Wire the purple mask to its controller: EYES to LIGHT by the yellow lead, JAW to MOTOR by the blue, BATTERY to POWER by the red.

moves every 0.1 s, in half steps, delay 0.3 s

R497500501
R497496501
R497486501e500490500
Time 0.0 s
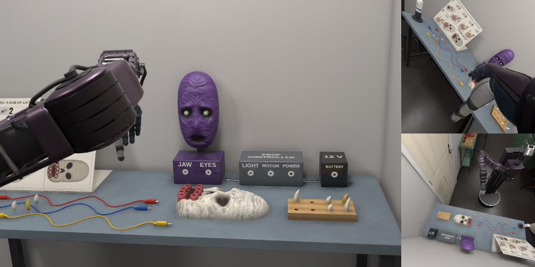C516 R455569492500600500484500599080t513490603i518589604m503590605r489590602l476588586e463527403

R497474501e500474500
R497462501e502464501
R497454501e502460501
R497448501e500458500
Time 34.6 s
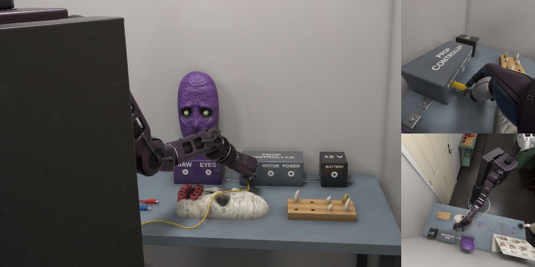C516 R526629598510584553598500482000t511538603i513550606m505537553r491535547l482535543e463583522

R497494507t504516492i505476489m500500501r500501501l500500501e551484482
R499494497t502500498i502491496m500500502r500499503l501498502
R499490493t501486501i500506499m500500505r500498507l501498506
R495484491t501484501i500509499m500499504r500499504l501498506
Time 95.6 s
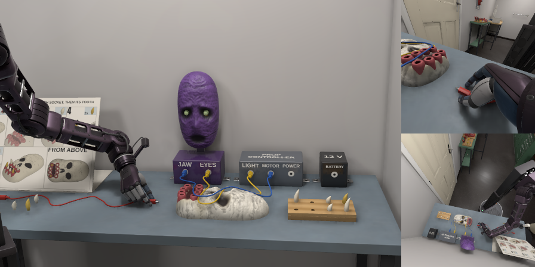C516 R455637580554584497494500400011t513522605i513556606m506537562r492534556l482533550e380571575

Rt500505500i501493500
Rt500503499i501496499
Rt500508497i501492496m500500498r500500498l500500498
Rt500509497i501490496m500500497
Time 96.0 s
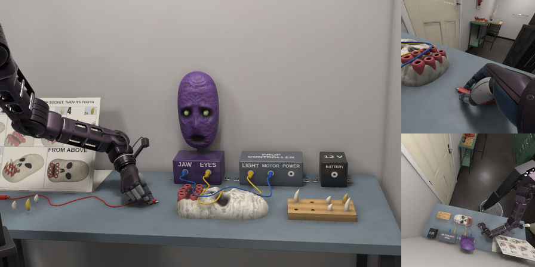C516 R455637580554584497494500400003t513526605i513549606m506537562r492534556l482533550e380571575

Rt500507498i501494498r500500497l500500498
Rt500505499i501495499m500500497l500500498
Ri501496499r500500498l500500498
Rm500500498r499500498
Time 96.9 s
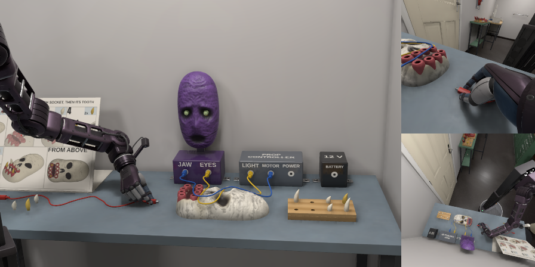C516 R455637580554584497494500400003t513527605i514548606m506537557r491534551l482533546e380571575

R497450488500476500500
R496446485500456500500e423488499
R496448480500446500500i501494498
R495454478501446498500t501506498l500501499
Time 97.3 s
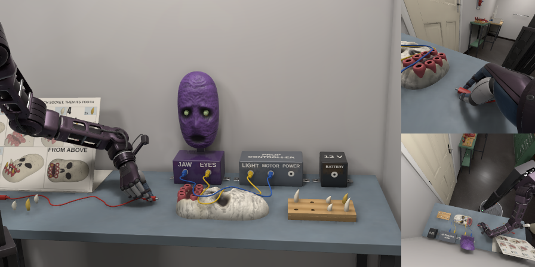C516 R455633579554584498496500400003t513527605i514548606m506537557r491535551l482533546e377570576

R496460476501446498500m500500499
R497462474498446499500t501505498i500496498
R497466470498446499500e462510473
R496468467498446499500m500500501e471522459
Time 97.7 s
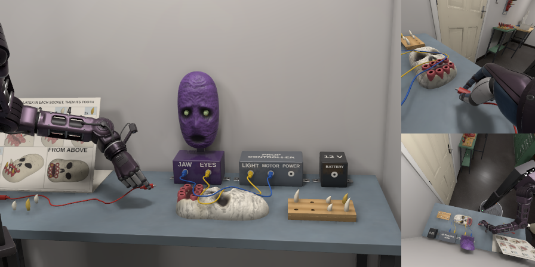C516 R454623576551584517530501405003t513527605i514548606m506537557r491535551l482534546e361568574

R497466465501446498500t500504499e479540441
R497464465501446498500e491550430
R496468471500456500500e501542443
R495474478500468500500t501505499i501495499e505526462
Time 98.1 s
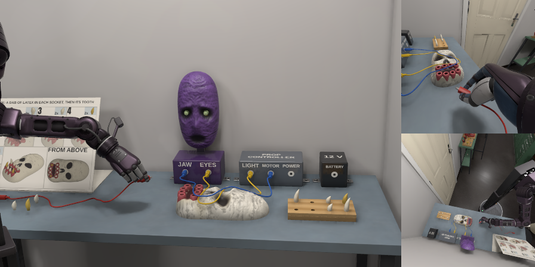C516 R453616571541584535564500423003t514527604i513548605m506537556r491535550l482534545e353570568

R495482487500480500500t500505499e504512482
R497490492500490500500e503504495
R497496496t500504499e502500501
Rl501500501e501500503
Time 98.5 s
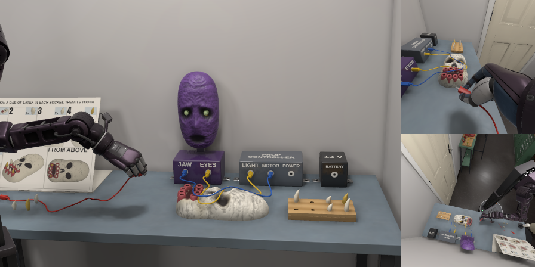C516 R452609565529584546584500446003t514527604i513548605m506537557r491535550l482534545e352578557

hold
hold
hold
hold
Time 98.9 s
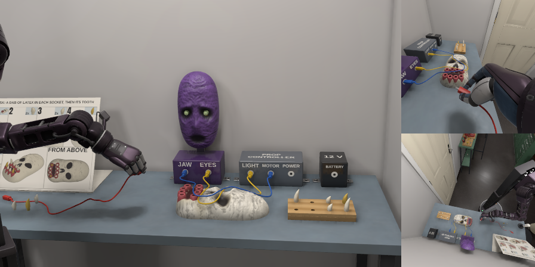C516 R452608565527584547587500450003t514527604i514548606m506537557r491535550l482534546e352578556

hold
B498498500
B494493501
B487486503
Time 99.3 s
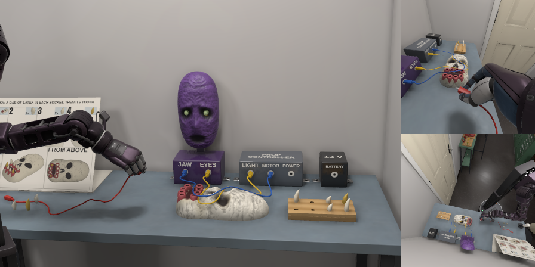C516 R452608565527584547587500450003t514527604i514548606m506537557r491535551l482534546e352578556

R504500497 B480479504
B474472505
B469466506
B465461507
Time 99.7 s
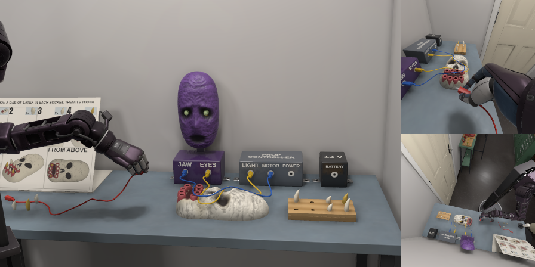C516 R456608564527584547587500450003t514527604i514548606m506537557r491535551l482534546e359578555

B461456507
B459453508
B456451508
B455451508
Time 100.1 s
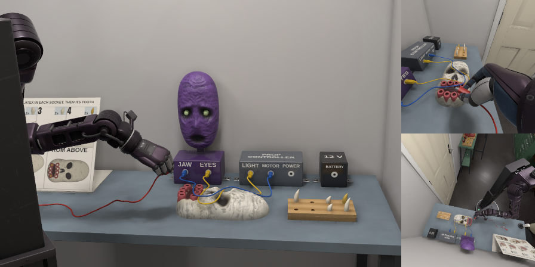C516 R476608562526584548588500452003t514527604i514548606m506537557r491535551l482534546e380578551

B456451509
B457452509
B458454508
B462458507
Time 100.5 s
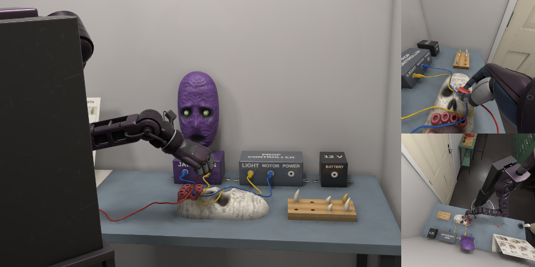C516 R500608560525584548589500454003t514527604i514548606m506537557r491535551l482534546e400578547

B466463506
B471468505
B476474505
B483481504
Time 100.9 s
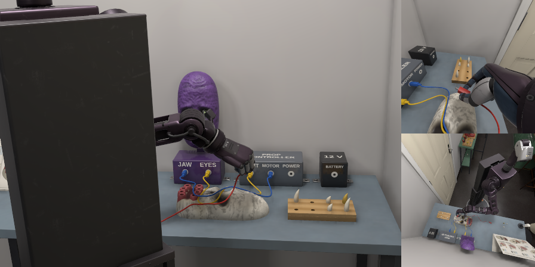C516 R525608558523584549590500456003t514527604i514548606m506537557r491535551l482534546e425578543

B489488502
hold
hold
hold
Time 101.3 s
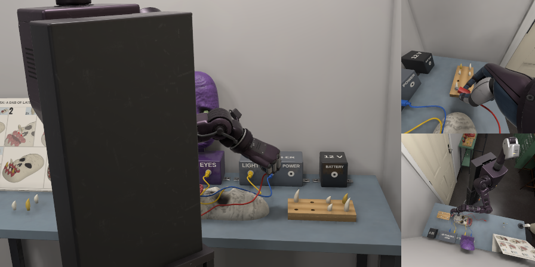C516 R540608557523584549591500458003t514527604i514548606m506537557r491535551l482534546e440578541

hold
hold
hold
hold
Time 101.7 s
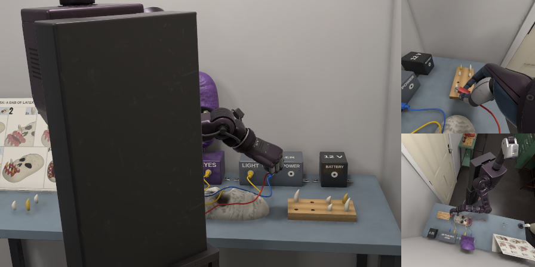C516 R540608557523584549591500458003t514527604i514548606m506537557r491535551l482534546e442578540

hold
hold
hold
hold
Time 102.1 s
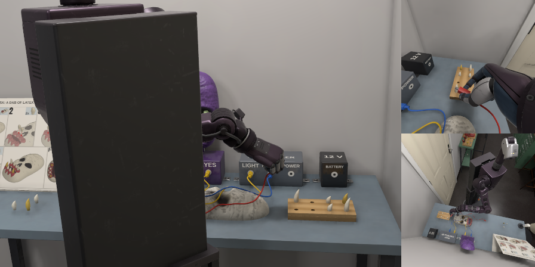C516 R541608557523584549591500458003t514527604i514548606m506537557r491535551l482534546e442578540

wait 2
R508498515500498500500e511494523
R521498534500494500500e525484545
R540500561498486499500e547478564
R552504582497478501500e565486559
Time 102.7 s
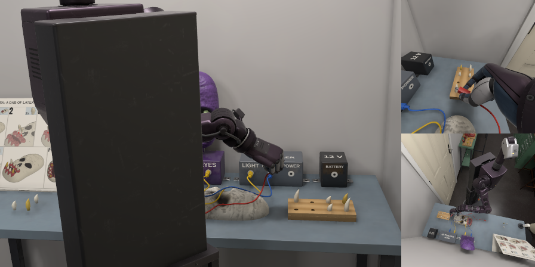C516 R541608557523584549591500458003t514527604i514548606m506537557r491535551l482534546e442578540

R557512591497474501500e573500537
R554526592497474501500t501505499e574510517
R540550579498478499500t502506499i501494498m500500499l500500499e563514503
R524570567498484499500t502507498i501493497r500500499
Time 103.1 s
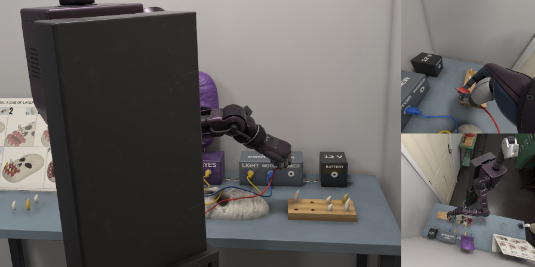C516 R548609569518585550594500466003t514527604i514548606m506537557r491535551l482534546e451575551

R511568547t501508498i501492497m500500498r500501498l500500498
R504552529t500509497i501491497m500500498
R499532515m500500498r500501498l500501498
R499518506t499507498i501493498m500500498
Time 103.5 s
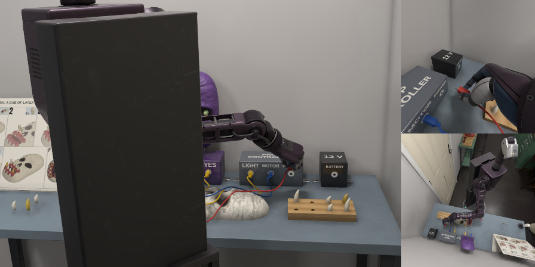C516 R557619586509586550598500481003t515527604i514548605m506537557r491535550l482534546e464577554

Rt499504499i501496499m500500499
R498500499500498500500m500500501r500499501l501499501
R498498499m500500502r500499502l501499502
Rm500500502
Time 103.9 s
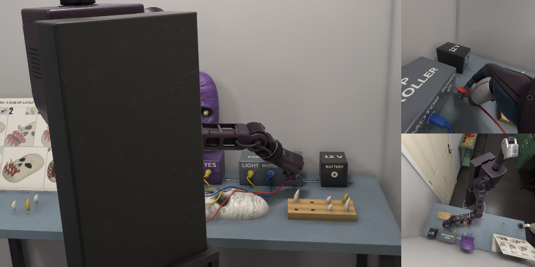C516 R558627591509586550598500482003t515527604i513548605m506537554r491536548l482535543e467578554

hold
hold
hold
hold
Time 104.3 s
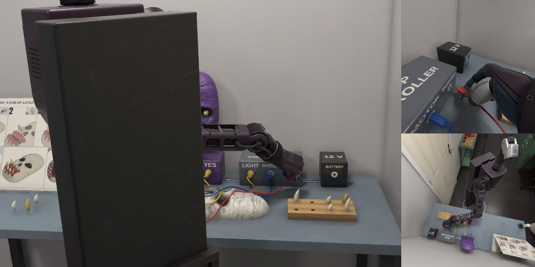C516 R557627591509586550599500483003t514527604i514548606m506537556r492535550l482534545e467578553

R502502505503488499500
R503506512503478499500
R501506512502482501500
R500500509502492501500
R499498506
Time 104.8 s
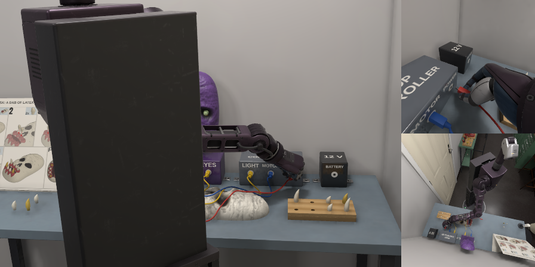C516 R558628593505586551600500491003t514527604i514548606m506537556r491535550l482534545e469580550

R499498506
R499500506
R498500508
R499498506
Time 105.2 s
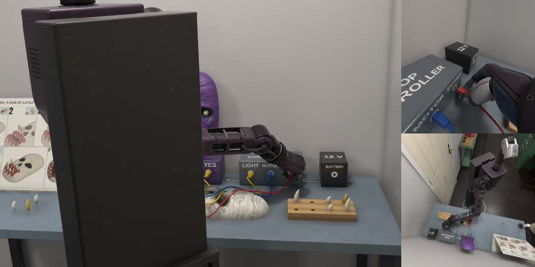C516 R558628594503585552600500494003t514527604i514548606m506537556r491535550l482534545e470581549

hold
Rt501505499i500493498
Rt502506498i501493497
Rt502508498i501492497m500500499r500500499
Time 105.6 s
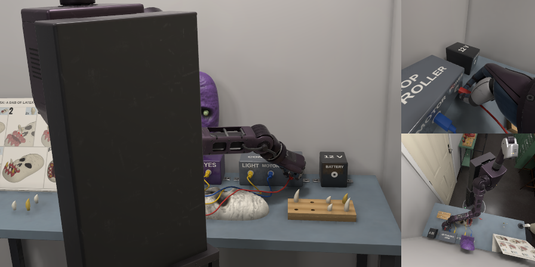C516 R558628595503585552600500494003t513527604i514548606m506537556r491535550l482534545e471580550

R497500501t502509498i501492497m500500498r500501499l500500499
Rr500501498
Rt503516495i503485494r500500499
Rt504527488i505474486
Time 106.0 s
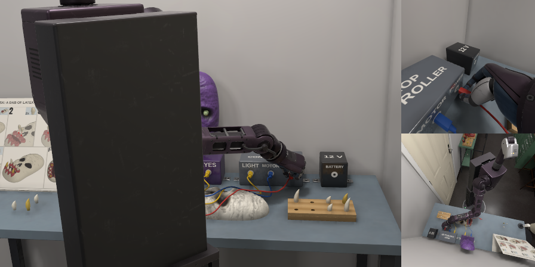C516 R558628595503585552600500494003t513527604i513547605m506537555r492535549l482534545e471580550

R496500503t505533483i507469480
R497500507500504500500i506468480m500500499r500501499l500501499
R495500511500508500500
R494500513500508500500m500501499
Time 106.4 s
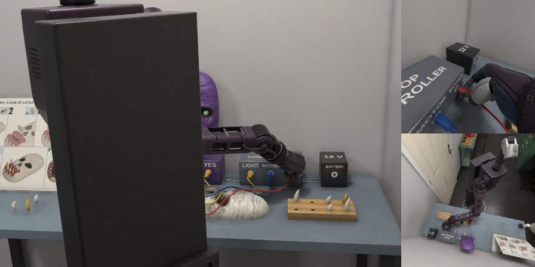C516 R558628595503585552600500494001t513528604i514547605m506537554r492535548l482534544e471580550

R493502514500506500500
R495502515
R494502517
R493502519
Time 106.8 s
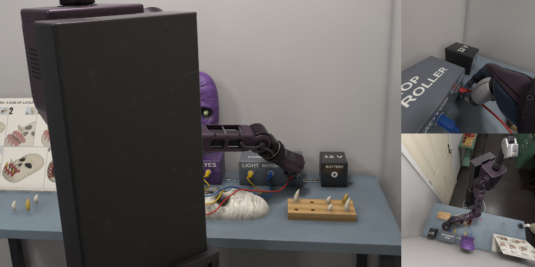C516 R558628596506585552599500489001t512529604i513548605m506538553r492536548l482535543e470579553

R493502519
Rt509530484r500500499
R492504516
hold
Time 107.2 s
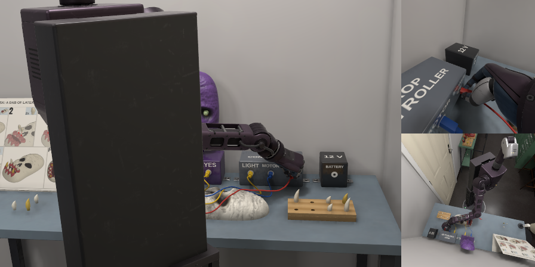C516 R558628597507586551599500488001t510530603i513548605m506538553r492536548l482535543e470577554

hold
R494502508502500501500t507518493i504480491
R494502499504502502500t500502500i500498500
R494502495504504500500t500498500i500502500
R494502490503504499500t500496500i500503500
R493504472503504499500i500503499
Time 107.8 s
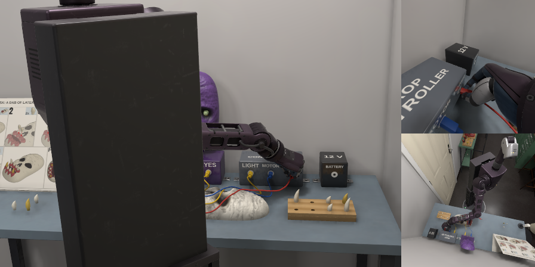C516 R558628597507585552599500488001t510530603i513548606m506538553r492536547l482535543e470577554

R492506456503504499500
R494504466m500500502r500500501l500500501
R496500485t502499500m500499503r500499503l500498502
Rt502499501m500499506l501497503
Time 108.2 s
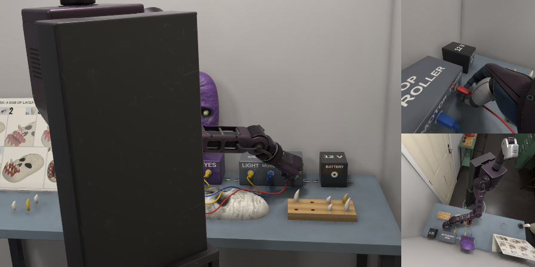C516 R557629593508584553599500485006t509526604i513552605m506538553r492536547l482535543e468579553

Rt503500501m499500504r500498505l501499504
Rt502500501m499501503r500500503l501500503
Rt501500500m500500502r500500503l500500502
Rm500500502r500500502l500500501
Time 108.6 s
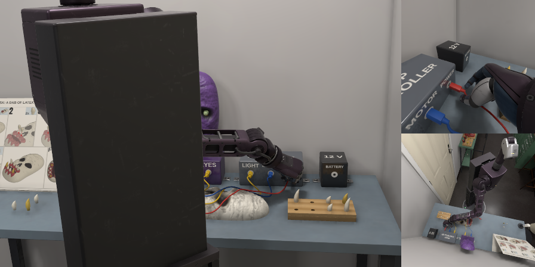C516 R557629590509584554599500484008t511525604i513553605m506537557r492535550l482533546e466580550

Rt500506500i500496500m500499503r500499503l500500502
R499500502t500505500
R499502502t500505500i500495500
R499502502t500505500i501495500
R500500500t500505500i501495500
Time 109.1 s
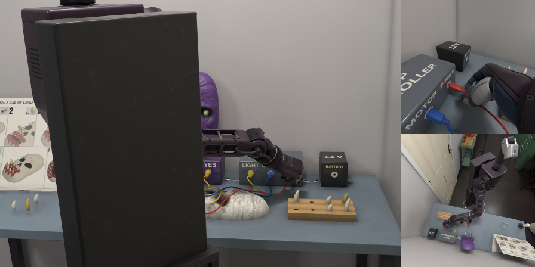C516 R557629590509584554599500484004t513527605i513552605m505537561r492534555l482533549e467580550

Rt500505500i500497500
Rt500507500i500500499
Rt500508499i500500499
R499498502t501509497i502490498
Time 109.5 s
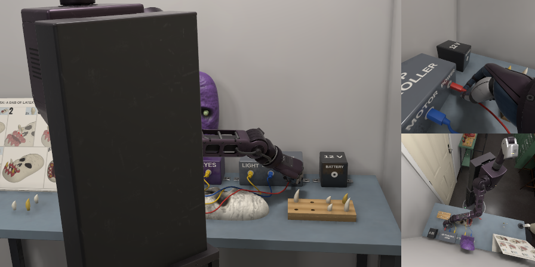C516 R557629591509584554599500484000t513531605i514548606m505537562r492534555l482533550e467580550

R497498505t502518492i503479493m500500498r500500498l500500498
R498498510t504526486i506470486m500500497
R495498515t505529485i505468483r500500497l501500498
R494498522m500500497l501501498
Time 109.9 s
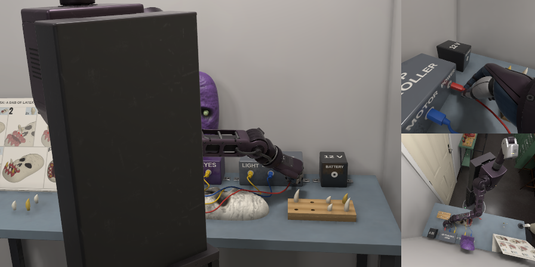C516 R557629591509584554599500484000t512534605i514549607m505537562r492534555l482533550e467580550

R493498523i506469484r500500498
R492496525t505523488m500500497r500500498l500500498
R491496524r500500498l500500498
Rm500500497r500500498
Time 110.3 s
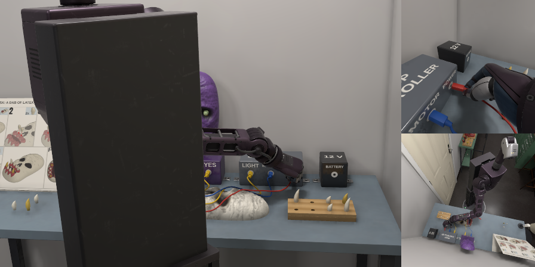C516 R557629592509584553599500483000t511539603i514546606m505537559r492534553l483533547e467579552

Rr500500498l500500498
R491498524
Rm500501498r500501498l500501499
hold
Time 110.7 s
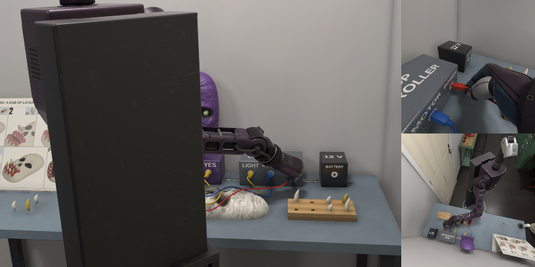C516 R557629592510584553599499483000t510541602i514545606m505537555r492534550l482534545e467578552

hold
R490500526
R488502525r499501499l500501499
R485504526
R485506526
R485506526
